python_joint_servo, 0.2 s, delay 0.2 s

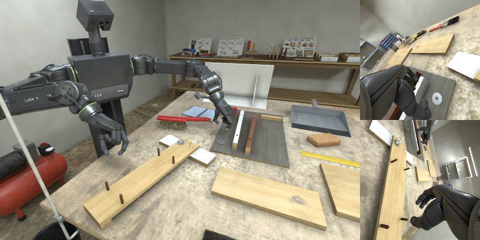R joints 86 48 -79 101 67 -58 -9, 608 -159 153, 39 -24 -89, 53 85 0, 27, tips 12 20 104, 20 59 105, 6 59 105, -8 34 56, -18 33 50. L joints 84 53 -84 86 64 -60 39, 639 291 91, 0 0 -100, -100 0 0, 27, tips 13 -12 91, 13 -66 91, 5 -36 62, -8 -34 55, -18 -33 50. Torso joints 598. Base. Camera 1089 -268 476, -72 53 -45, 61 79 -3
right.servo_j([1.498, 0.831, -1.383, 1.763, 1.167, -1.016, -0.160])
right.gripper.move(0.027)
right.move_thumb(0.012, 0.020, 0.104)
right.move_index(0.020, 0.059, 0.105)
right.move_middle(0.006, 0.059, 0.105)
right.move_ring(-0.008, 0.034, 0.056)
right.move_little(-0.018, 0.033, 0.050)
left.servo_j([1.462, 0.919, -1.469, 1.494, 1.118, -1.046, 0.672])
left.gripper.move(0.027)
left.move_thumb(0.013, -0.012, 0.091)
left.move_index(0.013, -0.066, 0.091)
left.move_middle(0.005, -0.036, 0.062)
left.move_ring(-0.008, -0.034, 0.055)
left.move_little(-0.018, -0.033, 0.050)
torso.move(0.598)
base.move(0.000, 0.000, 0.000)

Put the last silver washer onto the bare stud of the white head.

right.move_thumb(0.013, 0.020, 0.104)
right.move_ring(-0.008, 0.034, 0.055)
left.servo_j([1.401, 0.914, -1.483, 1.479, 1.071, -0.987, 0.696])
left.gripper.move(0.026)
left.move_thumb(0.013, -0.013, 0.090)
left.move_middle(0.005, -0.037, 0.062)
left.move_little(-0.017, -0.033, 0.050)
